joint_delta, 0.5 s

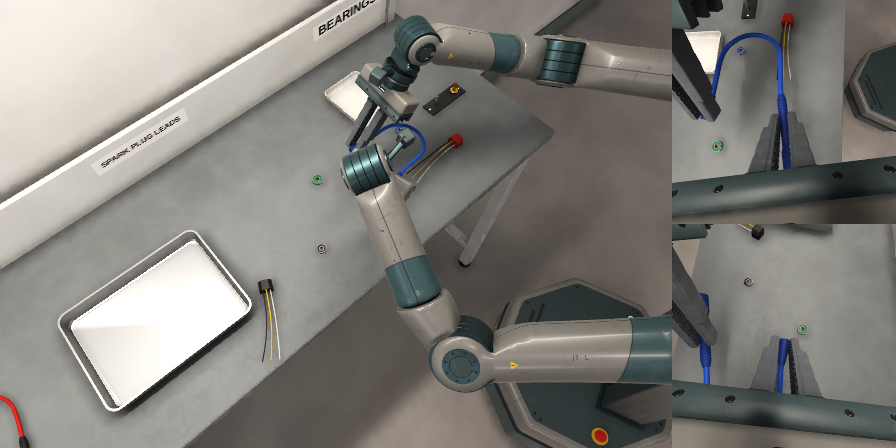R joints 73 3 -49 62 -119 84 -21, 804 73 996, 25 44 -86, 91 -42 5, 15. L joints 64 26 -41 82 -99 100 -55, 698 125 982, -1 -49 -87, -99 15 -8, 12. Torso joints 695. Base. Camera 523 679 1897, 23 -41 -89, -89 -46 -1

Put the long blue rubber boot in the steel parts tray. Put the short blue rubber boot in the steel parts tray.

R501498499494500499498485 L500500500496500499497488 B515524501
